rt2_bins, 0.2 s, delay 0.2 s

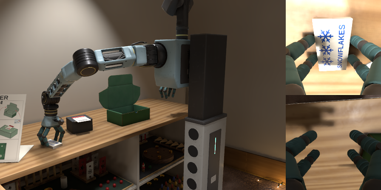R 349 -249 912, 1 0 -100, 0 100 0, 50, tips 18 -33 131, 19 33 131, -19 33 131, -19 -33 131. L 411 555 779, -1 6 -100, -17 98 6, 53, tips 18 33 131, 19 -36 131, -19 -35 131, -19 33 131. Base. Camera -744 1054 1230, 70 -69 -18, -70 -72 0

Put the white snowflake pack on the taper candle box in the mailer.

0 128 128 128 128 128 128 143 128 128 128 128 128 128 128 128 128 128 128 128 129 128 131 128 128 128 177 128 128 128 128 129 128 128 129 128 128 127 128 128 128 128
